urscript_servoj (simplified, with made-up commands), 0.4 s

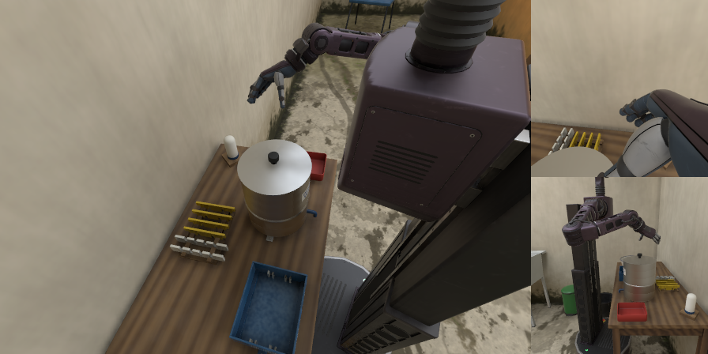R joints 3 67 -2 133 79 -53 51, 394 -165 406, -8 68 -73, 100 8 -3, 81, tips 13 -10 103, 18 89 104, 3 90 105, -11 90 102, -24 88 86. Torso joints 837. Base. Camera 70 342 810, 37 -52 -77, -87 -49 -8
servoj([0.0467, 1.1735, -0.0405, 2.3192, 1.3833, -0.9273, 0.8902])
rq_move(0)
set_thumb([0.013, -0.010, 0.103])
set_index([0.018, 0.089, 0.104])
set_middle([0.003, 0.090, 0.105])
set_ring([-0.011, 0.090, 0.102])
set_little([-0.024, 0.088, 0.086])
set_torso([0.837])
set_base([0.000, 0.000, 0.0000])

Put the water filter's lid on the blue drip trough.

servoj([0.2645, 1.1828, -0.4067, 2.3667, 1.4243, -0.8640, 0.6917])
set_torso([0.836])
